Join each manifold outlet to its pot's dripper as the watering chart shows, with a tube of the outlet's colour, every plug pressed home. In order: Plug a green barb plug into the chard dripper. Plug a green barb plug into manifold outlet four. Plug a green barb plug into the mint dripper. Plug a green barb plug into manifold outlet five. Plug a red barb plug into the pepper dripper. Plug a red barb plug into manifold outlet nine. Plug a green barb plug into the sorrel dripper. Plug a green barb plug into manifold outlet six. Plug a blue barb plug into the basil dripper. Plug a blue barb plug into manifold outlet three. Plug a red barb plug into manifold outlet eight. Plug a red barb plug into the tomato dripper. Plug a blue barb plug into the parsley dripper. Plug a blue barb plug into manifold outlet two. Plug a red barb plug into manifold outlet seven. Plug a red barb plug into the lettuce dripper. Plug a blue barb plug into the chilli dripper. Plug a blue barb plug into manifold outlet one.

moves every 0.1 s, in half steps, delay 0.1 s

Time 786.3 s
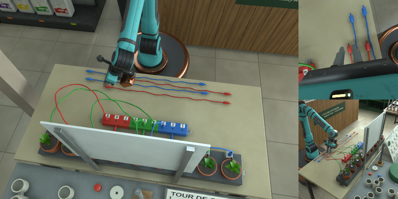C561 R439743412451587509517500599024

hold
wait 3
R504520499
R506540499
R506556499500500502500
R502552502
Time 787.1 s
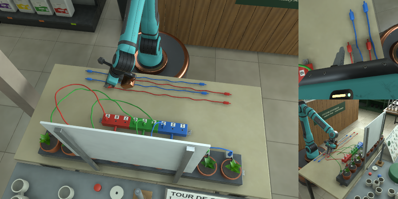C561 R440748411451587509517500599024

R500536502
R500522502
R500510502
R500504502500500498475
hold
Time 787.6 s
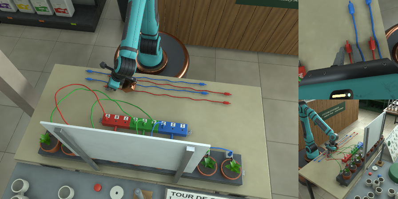C561 R440754411451586509517500599016

hold
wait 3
R501466504500502498500
R502430510499508492500
R509390527494520477500
R519376535489534461500
